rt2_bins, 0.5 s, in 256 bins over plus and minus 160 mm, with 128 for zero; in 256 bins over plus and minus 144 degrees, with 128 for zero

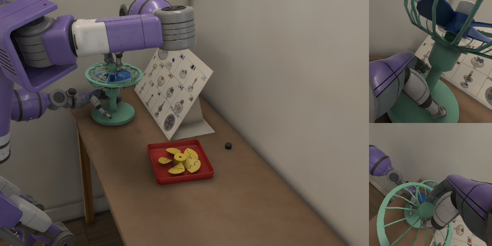R 393 -42 274, -1 0 -100, 20 98 -1, 36, tips 15 19 124, 24 70 126, 6 70 126, -10 43 56. L 461 51 41, 51 -71 -49, -86 -48 -19, 96, tips 18 6 123, 21 -106 124, 4 -106 125, -13 -107 122. Base. Camera -382 -994 822, 66 53 -53, 66 -75 7

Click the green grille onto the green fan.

0 177 195 124 128 128 126 196 128 127 128 128 129 128 128 129 128 128 127 130 128 128 128 128 128 128 0 128 128 128 128 128 128 128 128 128 128 128 128 128 128 128
